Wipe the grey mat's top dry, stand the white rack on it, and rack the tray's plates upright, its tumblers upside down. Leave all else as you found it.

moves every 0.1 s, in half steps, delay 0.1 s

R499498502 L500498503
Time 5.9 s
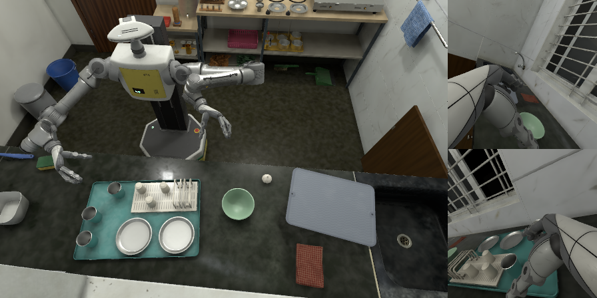C559 R343742373585551491494493400104t509490633i525612635m507613635r489613631e262765464 L489718397499541409403522511104t509510633i525388635m506387635r489387631e538711486

R499494502 L500494503
R500486503e501488498 L500486503e499492494
R500472503e503474500 L500472503e499478494
R497458503e503462500 L499458504e499464494
R497450503e503454497 L499450504e499460494
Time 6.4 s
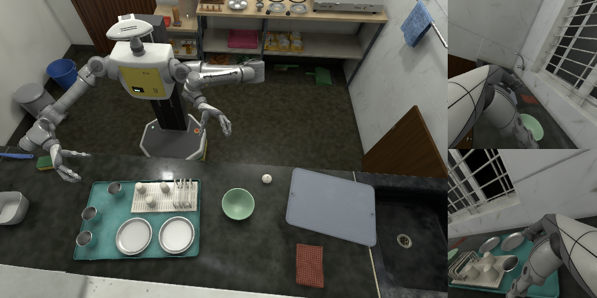C559 R343738373585551491494493400104t509490633i525612635m507613635r489613631e262762464 L489714396499541409403522511104t509510633i525388635m506387635r489387631e538708486

R499442502e501448496 L500442503e499456494
R500442503e501448496 L500442503e499456494
R500446503e501450496 L500446503e499456494
R499454502e501456498 L500454503e499460494
R499454502e503456497 L500452503e499460494
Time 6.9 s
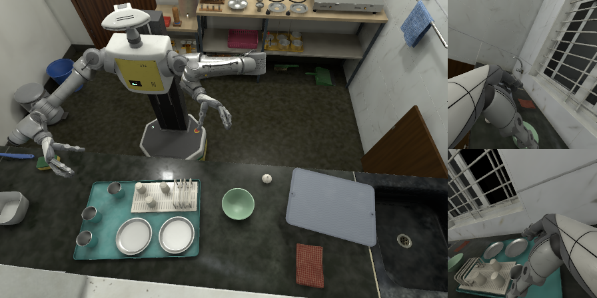C559 R343724373585552491494493400104t509490633i525612635m507613635r489613631e262749464 L489700397499542409403522511104t509510633i525388635m506387635r489387631e538696486

R499454502e501458498 L500454503e499460494
R500454503e501458498 L500454503e499462494
R499456504e501460498 L500458503e499464494
R499458504e503462500 L500458503e499464494
R499454502e503458497 L500454503e499462494
